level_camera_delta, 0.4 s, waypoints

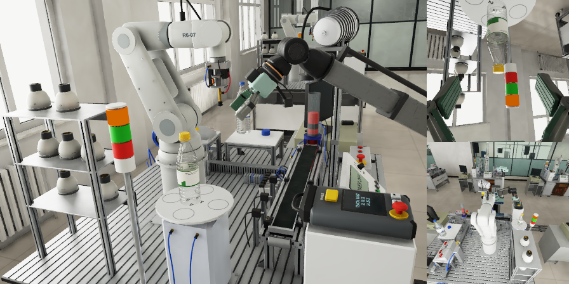R 47 248 950, -71 71 -6, 8 0 -100, 96. Base. Camera 839, -2 33 94, 100 6 0

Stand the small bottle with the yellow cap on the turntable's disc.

R504499500500500500500 B500500500
